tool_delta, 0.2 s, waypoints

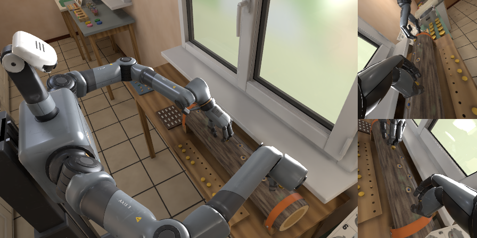R 243 752 476, -3 100 -3, 37 4 93, 22, tips 17 28 123, 25 66 124, 6 66 125, -13 40 67. L 95 753 708, 4 100 3, -79 2 61, 22, tips 17 -27 124, 25 -66 124, 6 -66 125, -13 -40 66. Base. Camera 1802, -6 67 74, 100 10 0

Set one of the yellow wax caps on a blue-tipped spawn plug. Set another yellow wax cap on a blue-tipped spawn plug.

R583468523501501502501t500500500i500500500m500500500r500500500 L557558516498503478501t499500500i501500500m500499500r500500500 B500500500
